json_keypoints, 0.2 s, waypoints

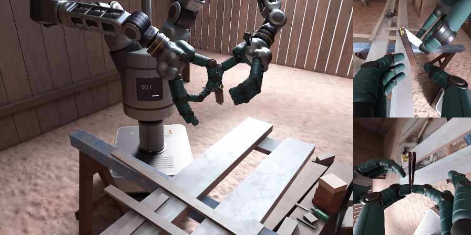R 754 223 988, 11 73 -67, 40 -65 -65, 0, tips 0 -14 206, 37 125 232, 0 8 209, -37 124 232. L 728 298 983, 48 -61 -63, -74 -66 8, 62, tips 0 54 232, 37 -37 234, 0 -37 235, -37 -37 234. Camera 1734 4 1393, -89 9 -45, 10 100 0
{"right": {"points": [740.8, 134.5, 1068.3, 750.0, 229.1, 994.4, 758.0, 216.1, 981.5], "thumb": [0.0, -14.4, 206.4], "index": [36.8, 125.0, 231.9], "middle": [0.0, 8.3, 209.1], "ring": [-36.8, 124.4, 232.3]}, "left": {"points": [670.7, 371.4, 1058.7, 697.4, 270.5, 986.5, 758.6, 325.0, 979.8], "thumb": [0.0, 53.6, 231.8], "index": [36.8, -36.6, 234.5], "middle": [0.0, -36.9, 234.5], "ring": [-36.8, -37.1, 234.5]}}

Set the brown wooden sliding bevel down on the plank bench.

{"right": {"points": [740.9, 134.3, 1068.3, 750.2, 228.9, 994.5, 758.3, 216.0, 981.6], "thumb": [0.0, -1.5, 198.4], "index": [36.9, 124.6, 232.1], "middle": [0.0, -13.2, 195.5], "ring": [-36.9, 124.5, 232.2]}, "left": {"points": [670.0, 367.3, 1054.0, 705.6, 269.5, 984.9, 750.8, 320.3, 971.2], "thumb": [0.0, 41.6, 231.8], "index": [36.9, -34.5, 234.5], "middle": [0.0, -34.8, 234.5], "ring": [-36.9, -34.3, 234.5]}}
